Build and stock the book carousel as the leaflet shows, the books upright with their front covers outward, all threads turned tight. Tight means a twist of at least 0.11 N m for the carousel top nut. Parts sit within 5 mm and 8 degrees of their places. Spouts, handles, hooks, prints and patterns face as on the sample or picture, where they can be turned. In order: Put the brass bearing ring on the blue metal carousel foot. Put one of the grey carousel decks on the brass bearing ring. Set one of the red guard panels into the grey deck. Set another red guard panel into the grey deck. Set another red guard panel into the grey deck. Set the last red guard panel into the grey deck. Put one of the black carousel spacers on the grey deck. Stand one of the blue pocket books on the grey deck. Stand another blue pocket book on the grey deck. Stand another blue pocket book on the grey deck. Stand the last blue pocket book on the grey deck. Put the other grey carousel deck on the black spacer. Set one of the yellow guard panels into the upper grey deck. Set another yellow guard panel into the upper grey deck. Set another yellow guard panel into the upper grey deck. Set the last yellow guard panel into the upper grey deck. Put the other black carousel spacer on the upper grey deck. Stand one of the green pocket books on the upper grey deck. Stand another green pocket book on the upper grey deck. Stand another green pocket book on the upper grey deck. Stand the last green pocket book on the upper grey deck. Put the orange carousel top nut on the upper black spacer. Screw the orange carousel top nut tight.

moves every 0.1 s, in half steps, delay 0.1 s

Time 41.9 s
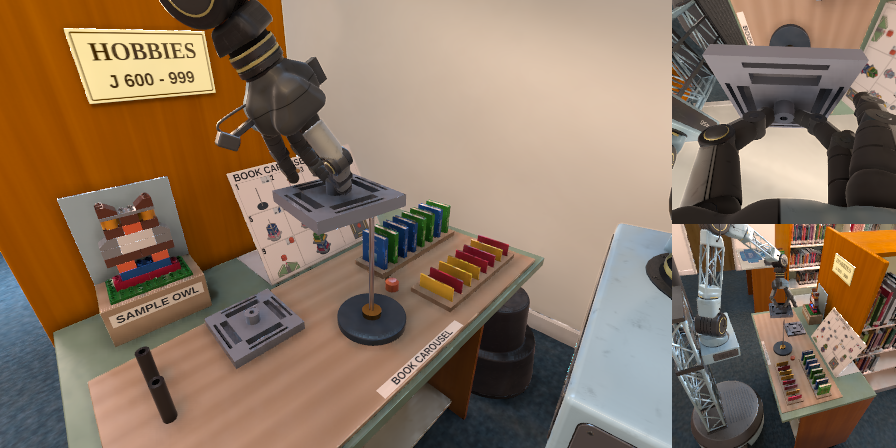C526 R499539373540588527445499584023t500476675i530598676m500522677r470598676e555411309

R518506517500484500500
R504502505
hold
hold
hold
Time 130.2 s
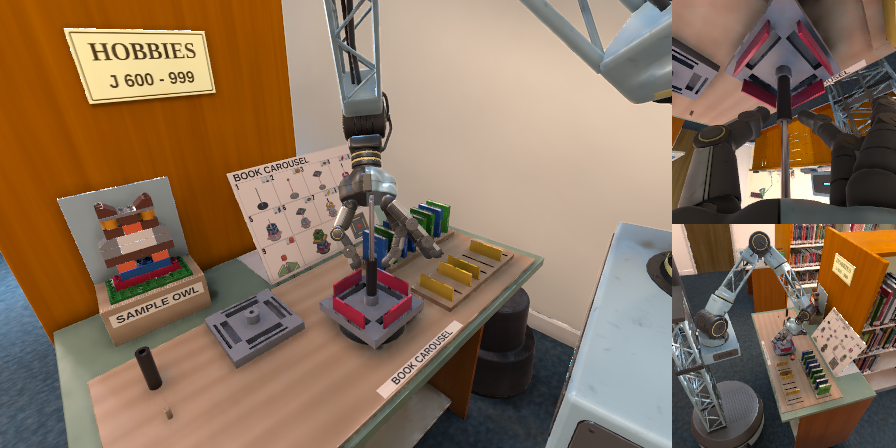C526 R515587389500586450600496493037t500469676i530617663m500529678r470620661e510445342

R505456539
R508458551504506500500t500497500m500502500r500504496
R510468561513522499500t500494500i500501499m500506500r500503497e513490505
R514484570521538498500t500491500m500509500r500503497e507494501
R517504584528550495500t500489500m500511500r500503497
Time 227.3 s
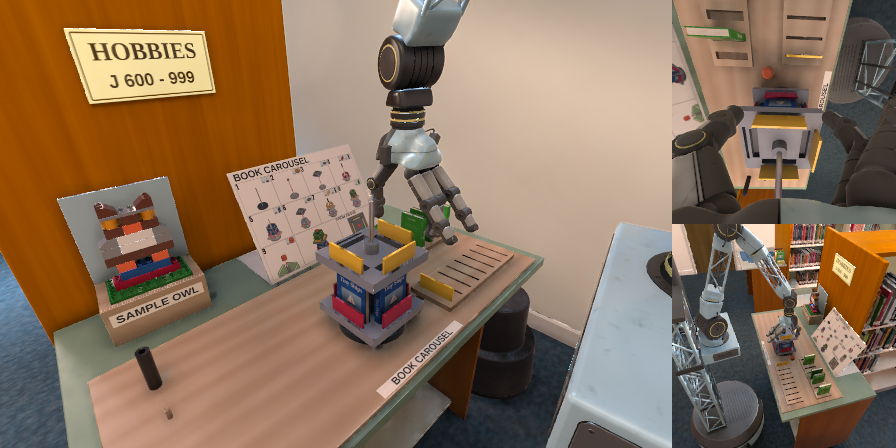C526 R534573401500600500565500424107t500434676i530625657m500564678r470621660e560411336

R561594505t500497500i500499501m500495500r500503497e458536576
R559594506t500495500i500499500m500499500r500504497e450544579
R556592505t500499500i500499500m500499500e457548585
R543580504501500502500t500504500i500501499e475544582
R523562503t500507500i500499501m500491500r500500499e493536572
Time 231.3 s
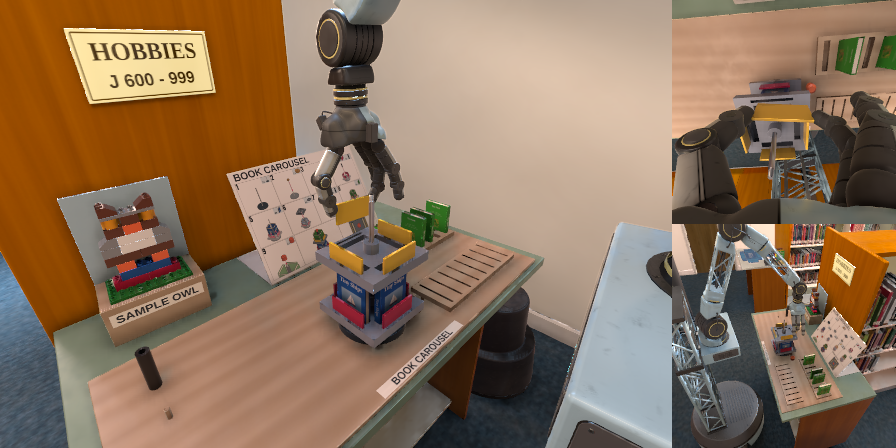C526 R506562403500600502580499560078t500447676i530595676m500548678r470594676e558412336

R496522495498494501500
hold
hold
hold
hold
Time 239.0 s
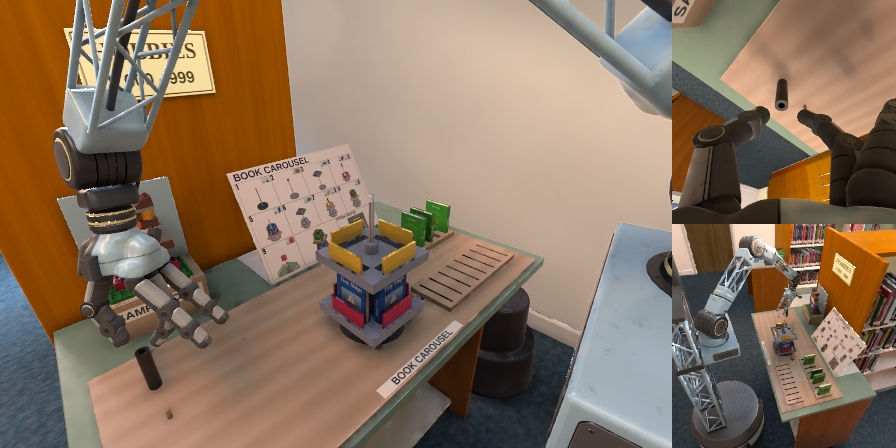C526 R417595352499598483600500492037t500468676i530625657m500529678r470625657e499453323

R500512500
R497522499
R496530500500498500500
R496530500t500502500m500498500
R499530498t500506500m500495500
R499526498t500509500m500491500
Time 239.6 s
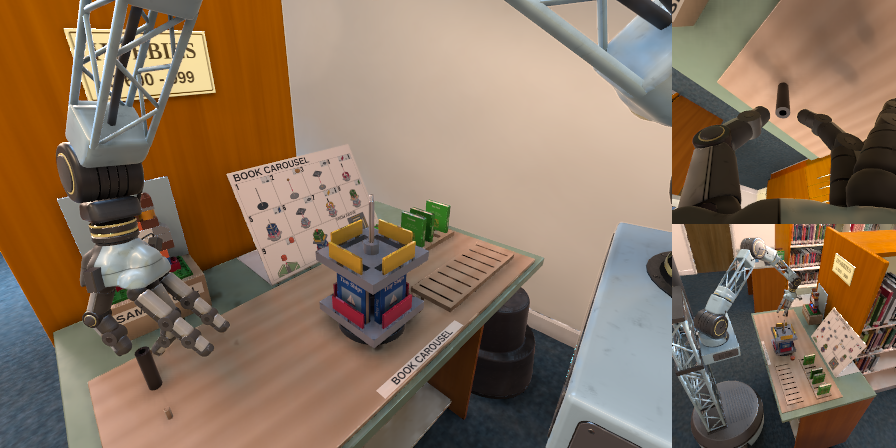C526 R417601352499598483600500493037t500469676i530625657m500529678r470624658e496457324

R500516500t500511500m500489500
R501506502t500502499m500497499
Rt500508497i500497502m500488496r500498501
Rt500514494i500494505m500479491r500495504
Rt500520493i500492506m500472488r500492507
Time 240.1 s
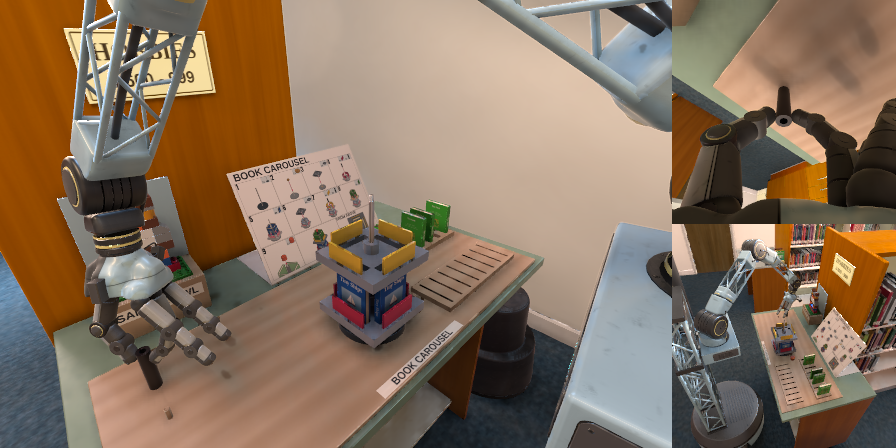C526 R417604352499598482600500493020t500477676i530625657m500520678r470624658e495459324

Ri500492506m500474488r500493506
Rt500518493i500492506r500494504
Rt500517493i500492505r500495504
Ri500492505r500497502
R498498501i500492505
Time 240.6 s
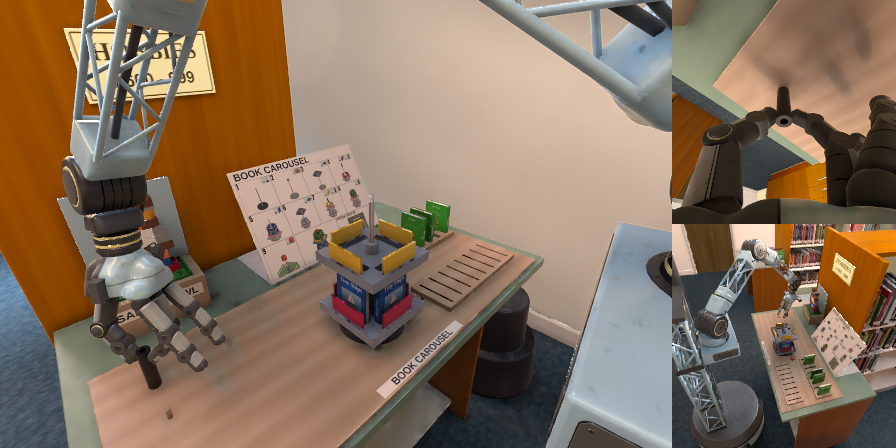C526 R417604352499598483600500493015t500480675i530614666m500518677r470610669e495459324

Ri500492505
Ri500492505r500498501
Ri500492504
Ri500492504r500497502
R502494499r500496502
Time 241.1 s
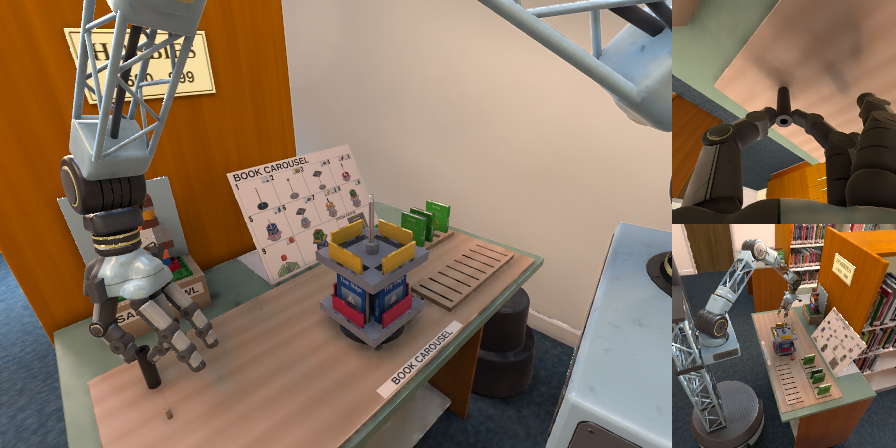C526 R417604352499598483600500493015t500480675i530601674m500518677r470607671e495459324

R502482499
R500466500
R500454500r500497501
R510442503
R527432508r500496502
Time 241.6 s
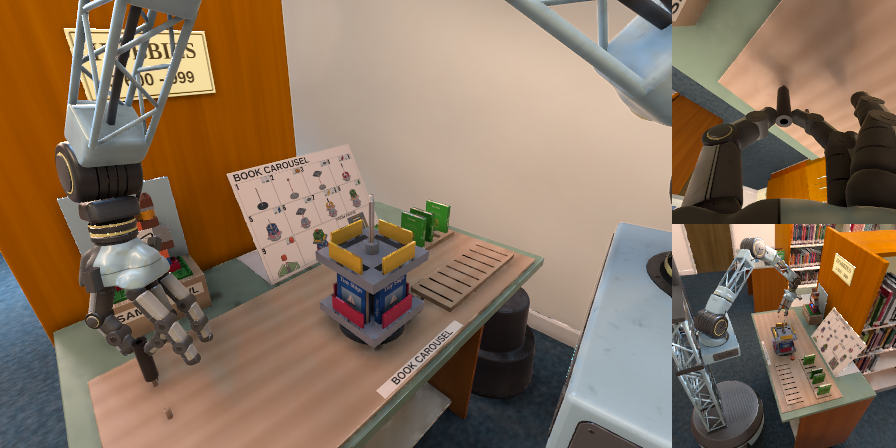C526 R417600352499598483600500493015t500480675i530595676m500518677r470602673e497455323

R551428518r500495502
R572434527
R584440530
R586444532
R588442531
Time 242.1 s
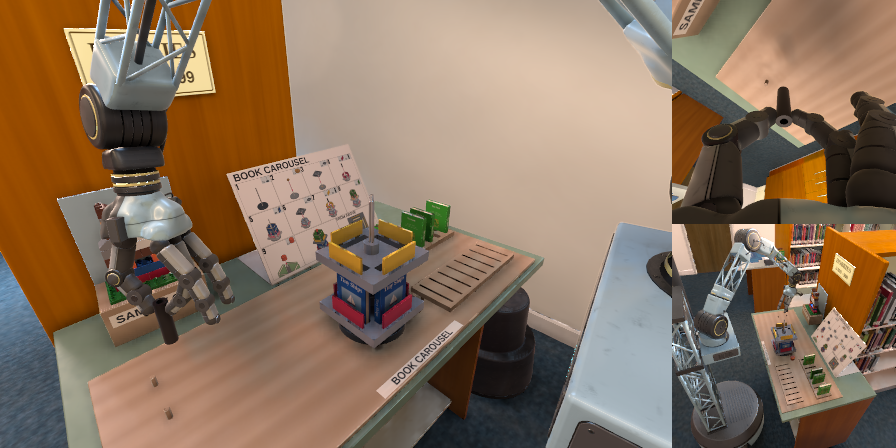C526 R430581357498598483600501493015t500480675i530595676m500518677r470595676e510440324

R588442531
R586440532
R586440532
R586442530
R586442532
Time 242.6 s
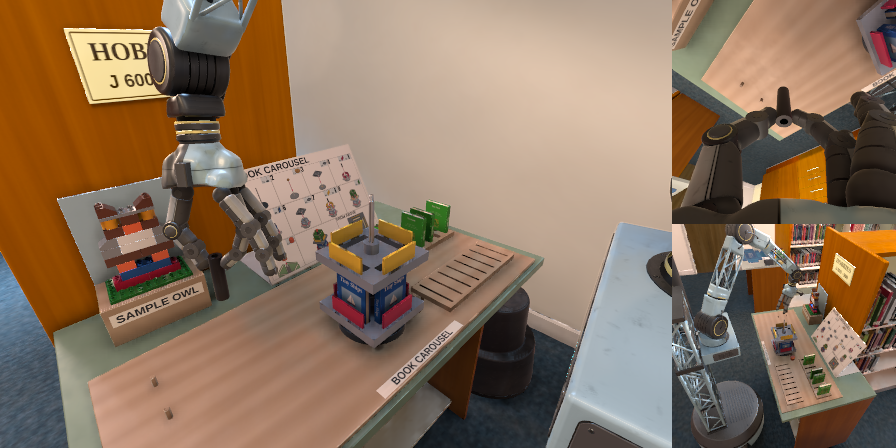C526 R452566365498598483600501493015t500480675i530595676m500518677r470595676e528425325

R585442532
R586442532
R586442532
R588442531
R589444533
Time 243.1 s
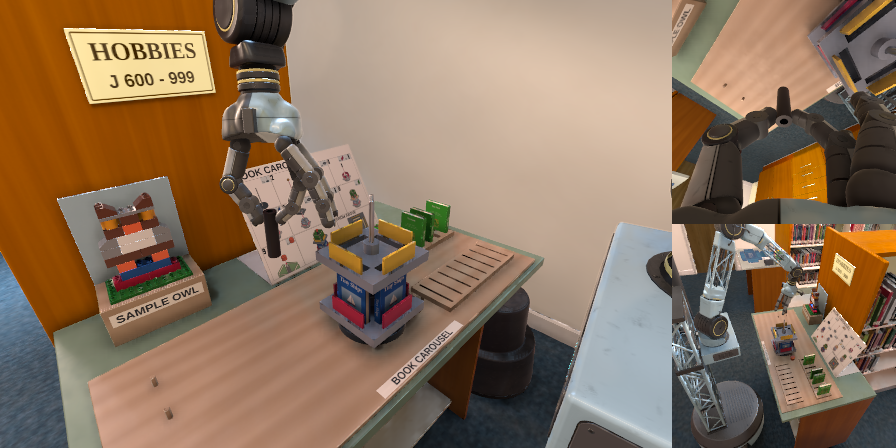C526 R474551373498598483600501493015t500480675i530595676m500518677r470595676e548414325

R589446533
R587444533
R586442532
R585440532
R585442532
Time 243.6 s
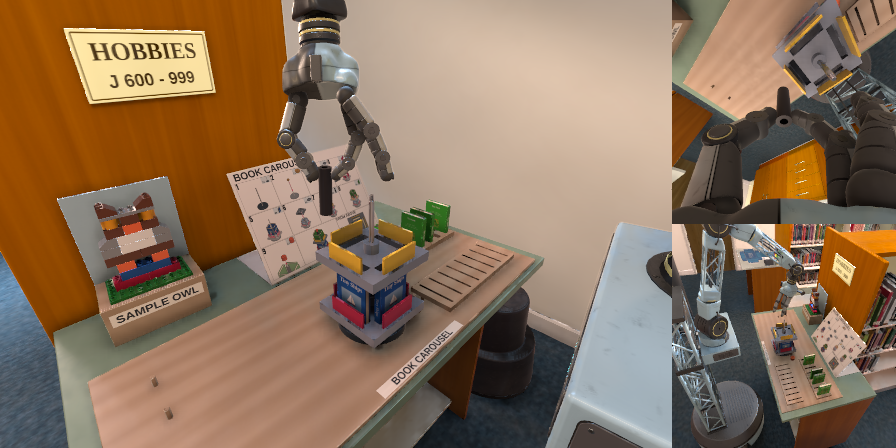C526 R497537381498598483600501493015t500480675i530595676m500518677r470595676e569407325

R573456526
R557480522
R534498514
R514504507
hold
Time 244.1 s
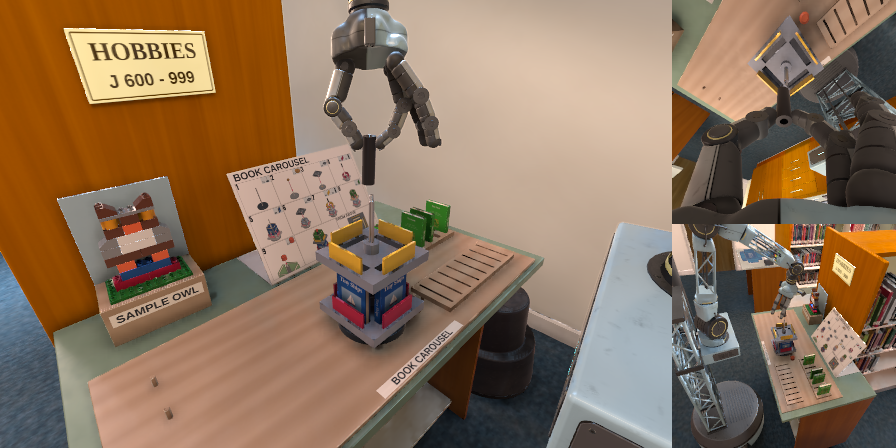C526 R514528387498598482600500493015t500480675i530595676m500518677r470595676e583404323

hold
hold
R501502502
R502506504499500498500
R500508504498500496500
R498510505498502496500
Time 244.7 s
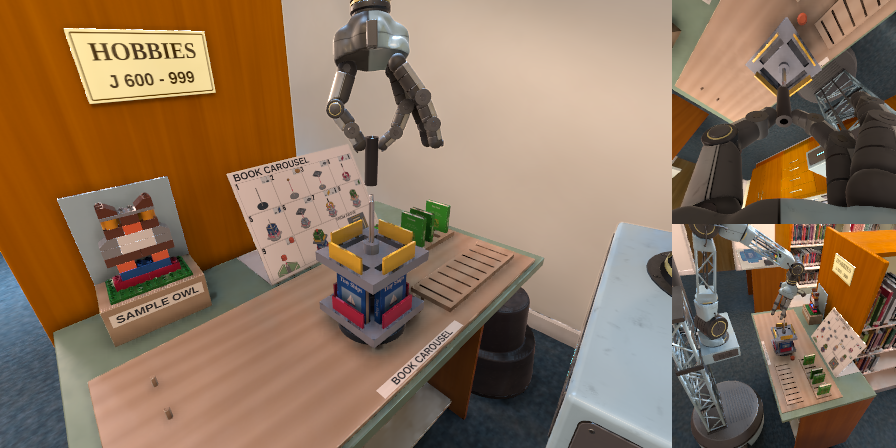C526 R514529387499598482600500493015t500480675i530595676m500518677r470595676e582404324

R500510504498502496500
R502510506
R502510504497500499500
R499510503
R499510503
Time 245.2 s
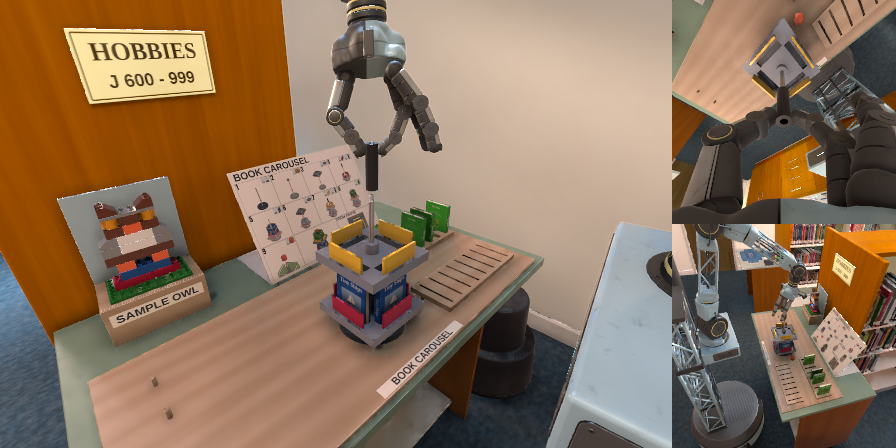C526 R514532388502598481600497493015t500480675i530595676m500518677r470595676e578405325

R500510500
R502510499
R500510500
R500510500
R500512500
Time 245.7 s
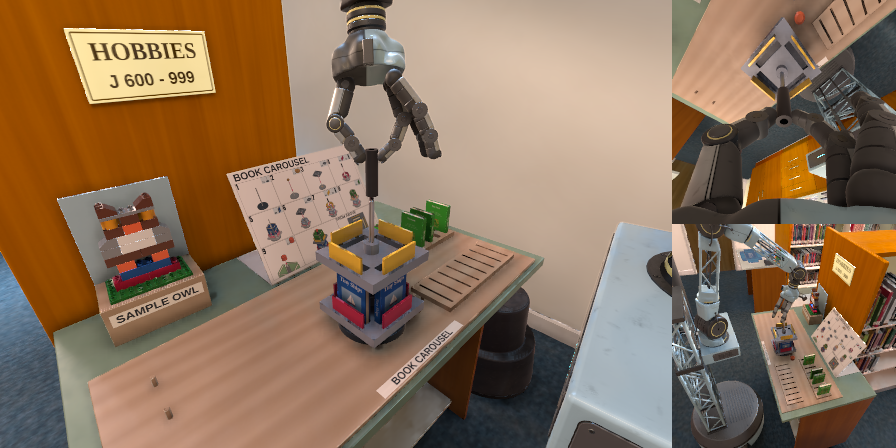C526 R514535389502598480600497493015t500480675i530595676m500518677r470595676e576406326

R500512500
R500510500
R500508500
hold
hold
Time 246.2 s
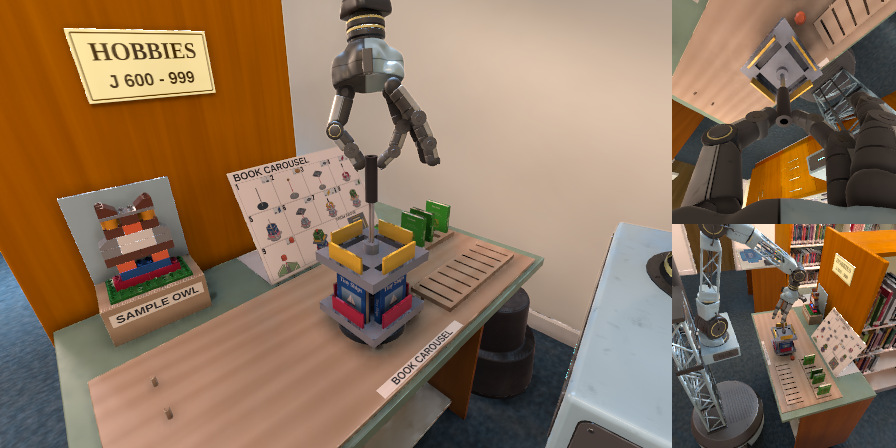C526 R514537389502598480600497493015t500480675i530595676m500518677r470595676e574406326

hold
R500518500
R500536500
R500552500
R500556500
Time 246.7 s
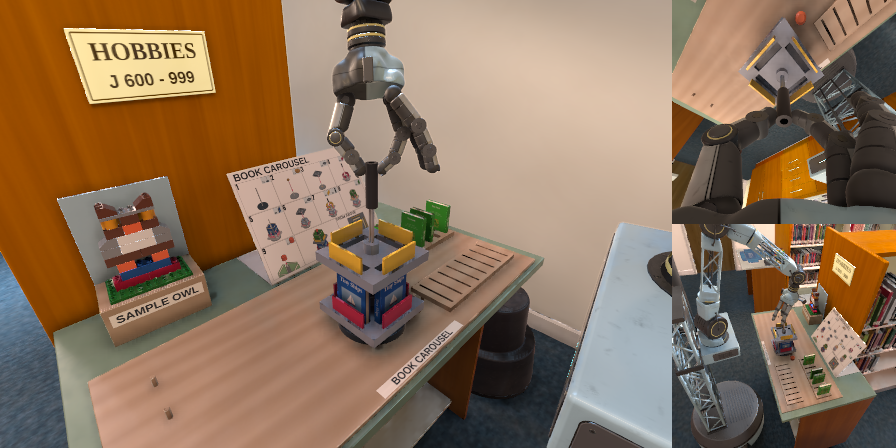C526 R514541389502598480600497492015t500480675i530595676m500518677r470595676e572407327

R500556500
R499552503
R499538503
R501524502
R502518504
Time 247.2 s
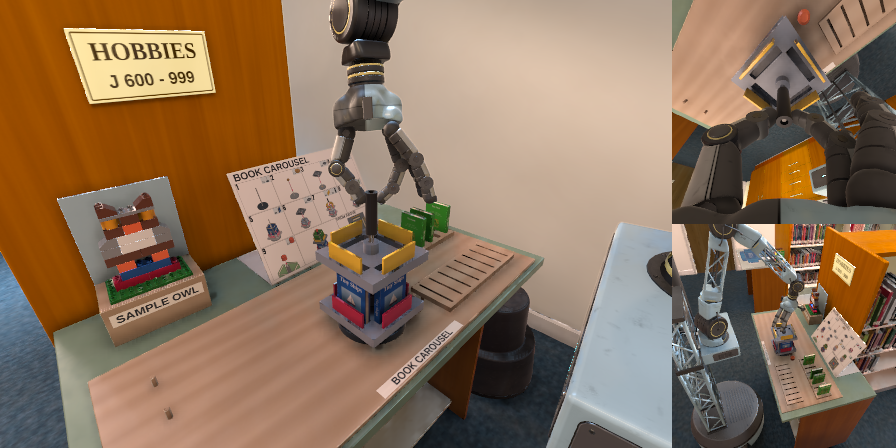C526 R514553388502598480600496493015t500480675i530595676m500518677r470595676e563409331

R500514504
R500510504
hold
hold
hold
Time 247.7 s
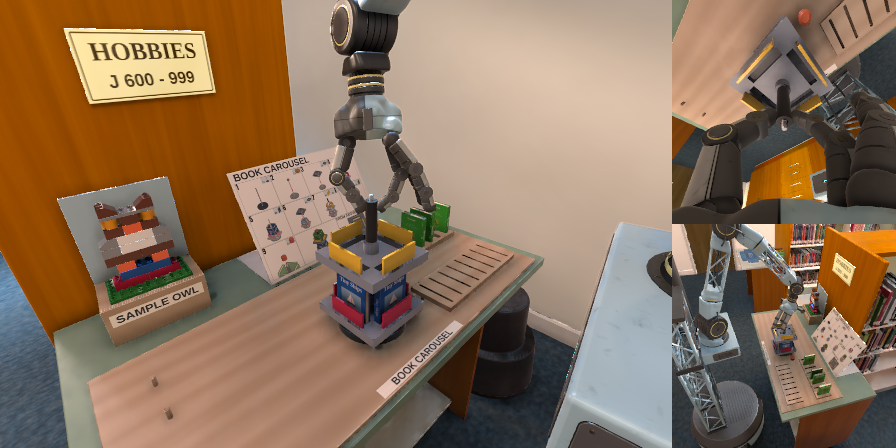C526 R514557388502598480600496493015t500480675i530595676m500518677r470595676e561410331

R500498504t500509497m500486495
Rt500499500m500499500
Rm500501500
hold
R501498502t500499500
Rm500500499
Rt500495500i500502499m500504500r500502499
Rt500490500i500515492m500510500r500515492
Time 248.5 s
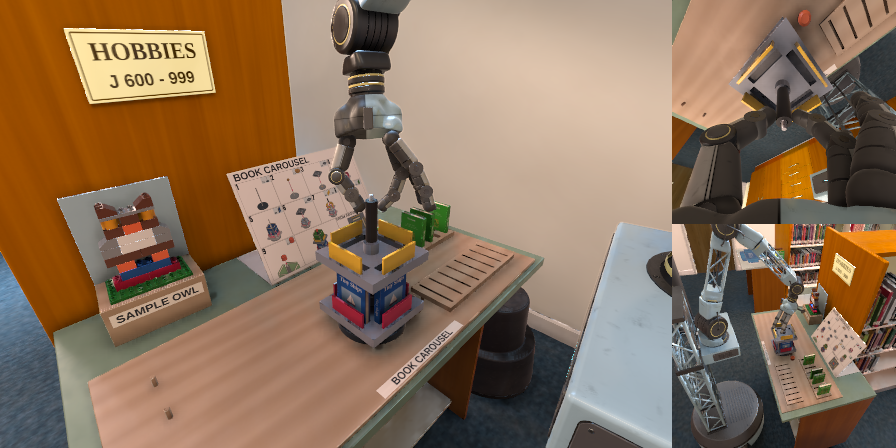C526 R514557389502598480600497493020t500477675i530595676m500521677r470595676e561410331

Ri500517491r500520489
R499496503t500494500i500516490m500506500r500520488
R500484511i500515489r500515489
R502470521i500513490r500509492
R506458534
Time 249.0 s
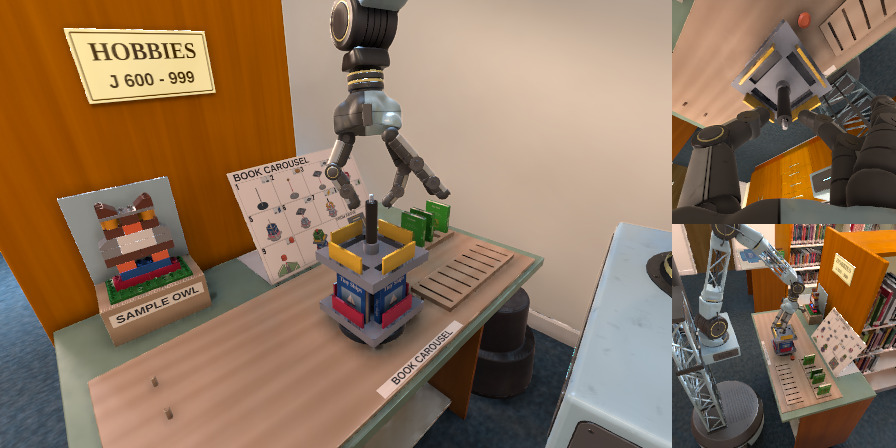C526 R514554390502598481600497493038t500468675i530617663m500530678r470619662e562410331

R506460547500502500500t500497500i500505496m500503500r500505496
R511480558502512499500t500493500m500506500r500503497
R520510563506524500500t500490500m500510500
R524540570509532501500t500489500m500511500r500505496
R528560573511536500500t500488500m500512500r500505496
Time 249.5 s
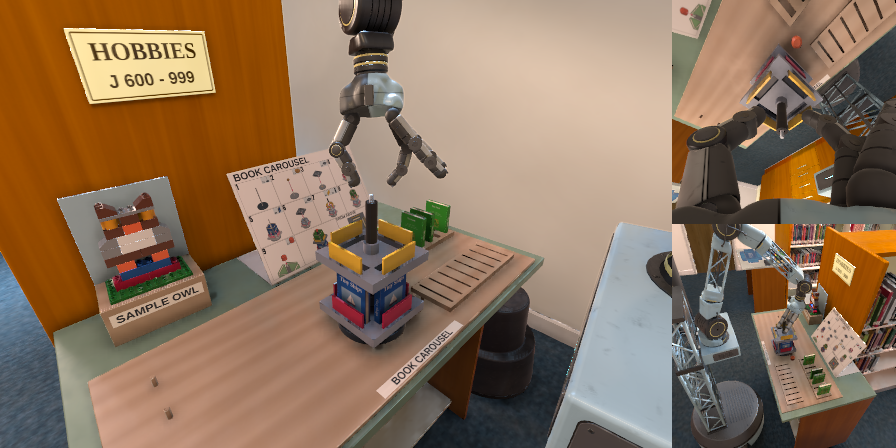C526 R517550404500599483598497481052t500461675i530625657m500537678r470617663e562410334

R528568579510538498500t500488500m500512500
R528568579512540497500t500487500m500512500r500505496
R528568579512538497500m500509500
R527568577511538495500
R527568577511538495500r500502498
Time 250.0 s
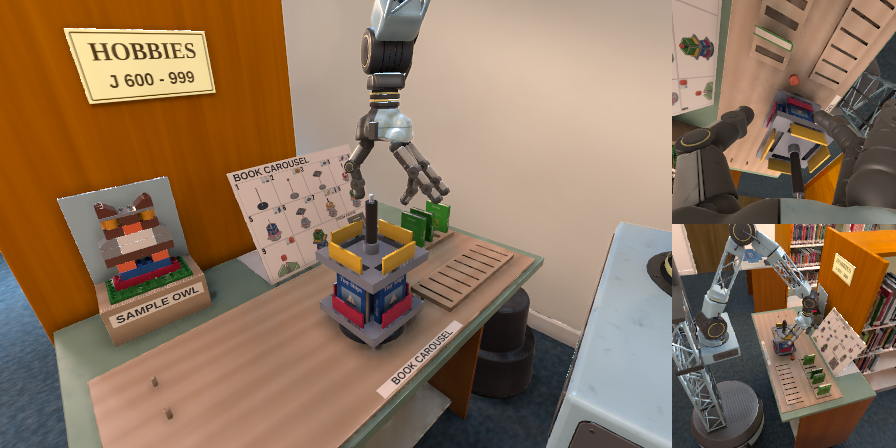C526 R525568424498600492586498450084t500446676i530625657m500553678r470623659e549418346

R527570576511538495500
R526570574509534496500
R522568564507530497500r500503497
R513560542506520498500
R505546517
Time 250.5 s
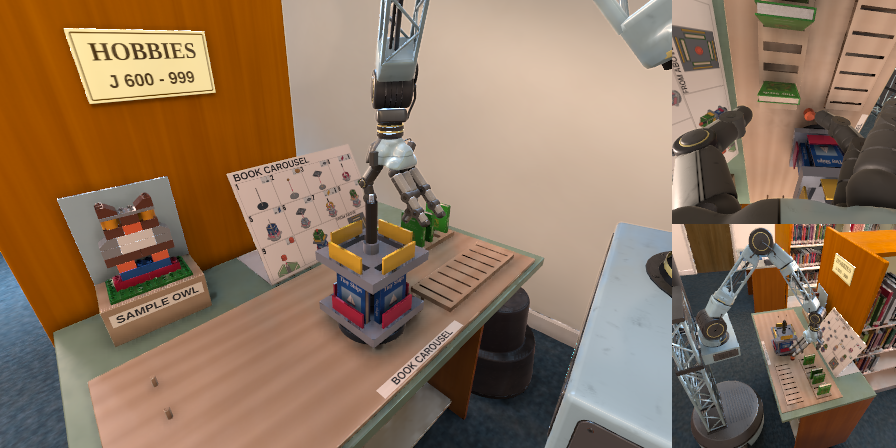C526 R532585443500600499567499426087t500444675i530625657m500554678r470622659e536431361

R499526503
R500508500502500499500
hold
hold
R500500500
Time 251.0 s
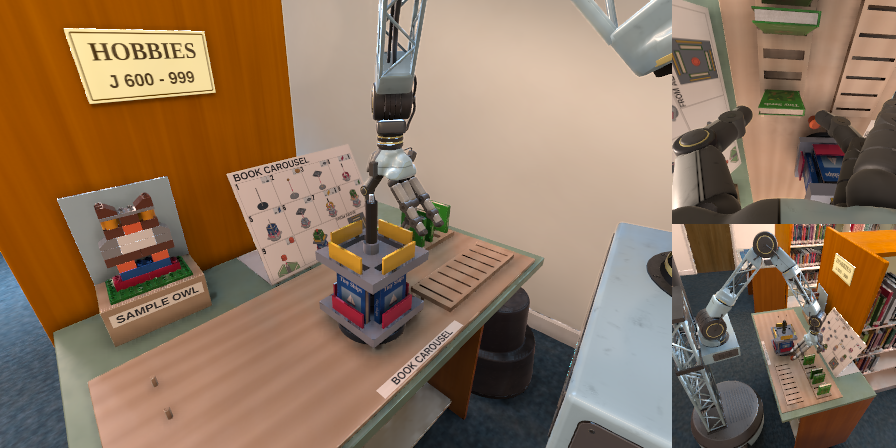C526 R532590444501600500566500425087t500444675i530625657m500554678r470622659e533435365

hold
R497508499
R495518498501500502500
R493526499
R496526500t500501500m500499500r500502498
R497526499t500504500m500496500
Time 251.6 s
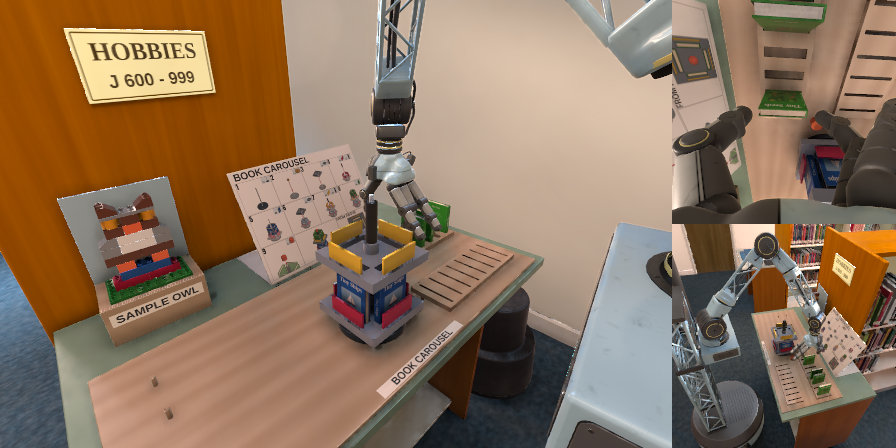C526 R531593444500600500566500425087t500444675i530625657m500554678r470622659e532436366

R500526500t500508500m500492500
R500518500t500511500m500490500
R500508500t500501500m500499500
Rt500505500i500499501m500492500r500502498
Rt500512499i500495504m500480497r500499501
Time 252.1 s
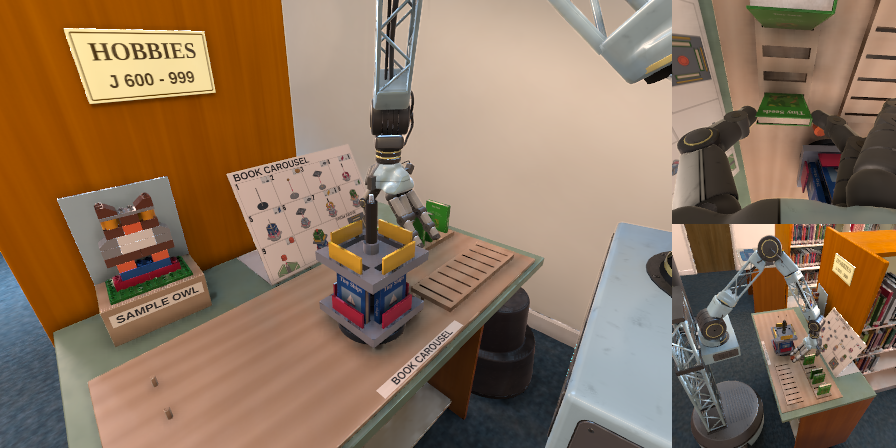C526 R531598444500600500566500425073t500451676i530625657m500547678r470621660e531439369

Rt500520497i500492507m500469494r500495504
Rt500520497i500492507r500492506
Rt500522496i500492506m500469493r500492506
R500490500i500492506r500492506
R500472500i500492505r500492505
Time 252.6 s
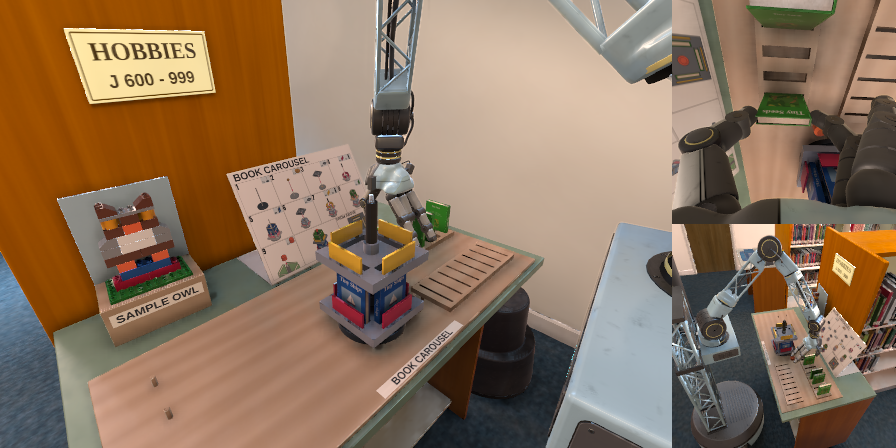C526 R531598443500600500566500425070t500452676i530616665m500545678r470614666e531439369

R500452496i500492505r500494504
R499438492
R499430477i500493504r500496502
R497424456501500497500
R496422439503500497500i500495503
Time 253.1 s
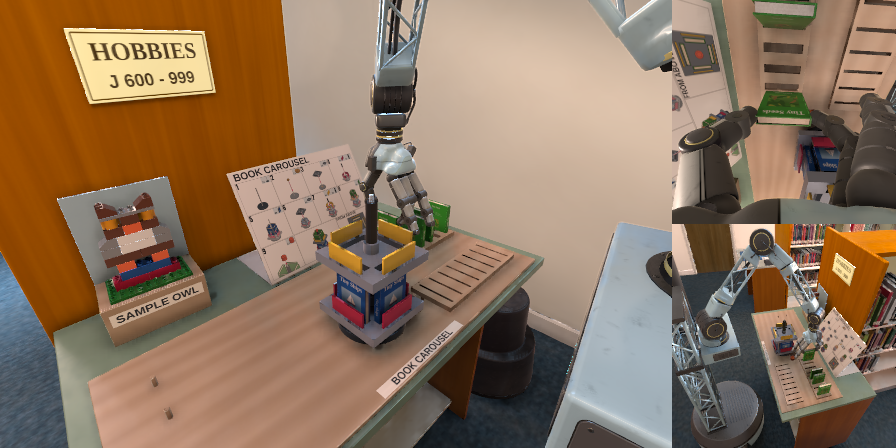C526 R530584440500600501566501425070t500452676i530603672m500545678r470604672e534432361

R498422432502500495500i500496502r500497502
R498422432502500495500r500496502
R496422432
R496424432500500496500i500498501r500499500
R499428434502502495500r500499500
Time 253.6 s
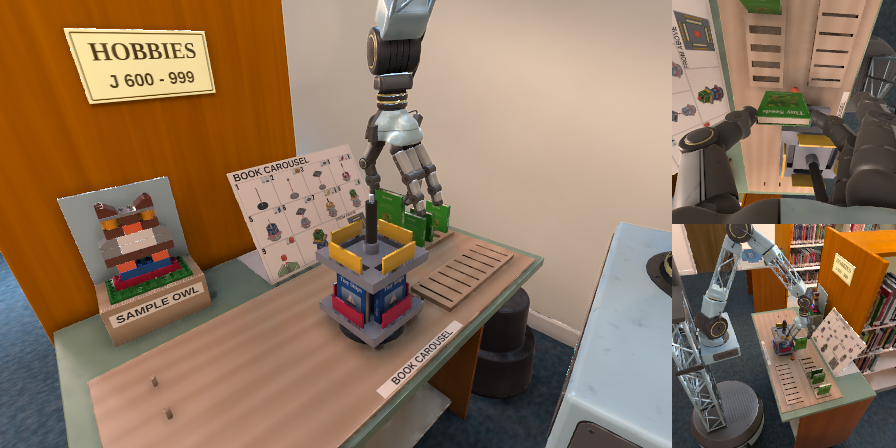C526 R529564423502600503566501425070t500452676i530598675m500545678r470599675e545418338

R498432436r500498501
R496434432
R492438432498500501500i500499500r500497501
R483450427494502502500
R477470429493502505500
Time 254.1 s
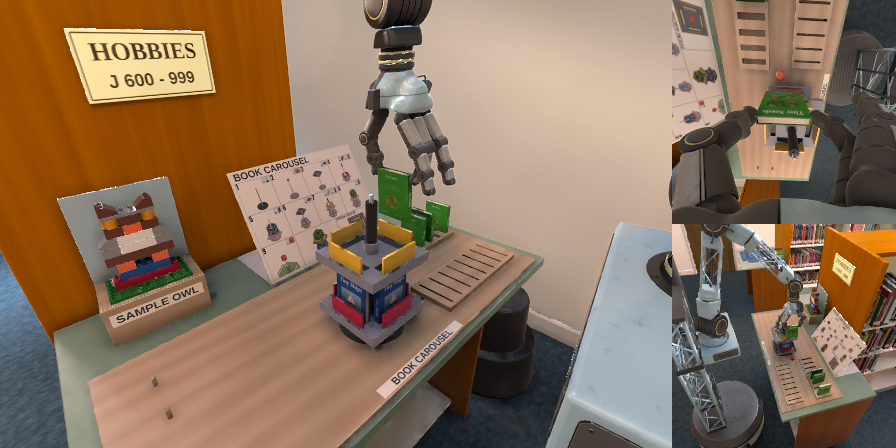C526 R528547406503600504565502424070t500452676i530596676m500545678r470596676e566408322

R481502449493500505500i500498500r500499500
R490522471
R494518492
R498506496498500501500
hold
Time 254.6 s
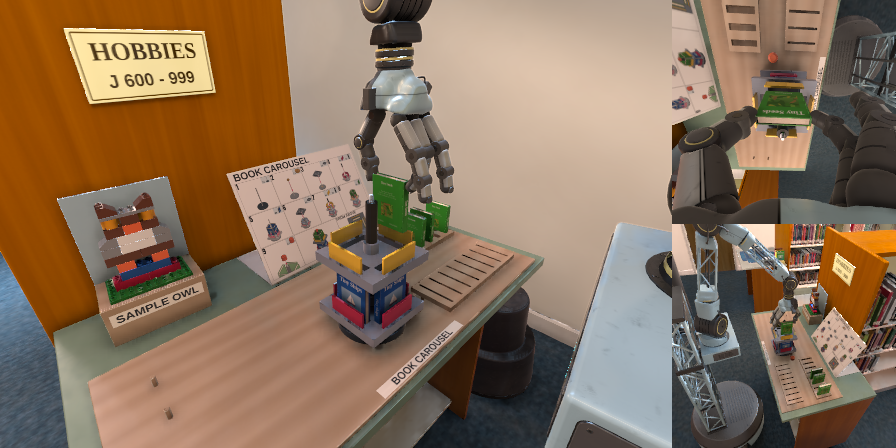C526 R524547396500600501565501424070t500452676i530594676m500545678r470594676e574405320

hold
hold
hold
R500502500
R498506501498500501500
R498510501
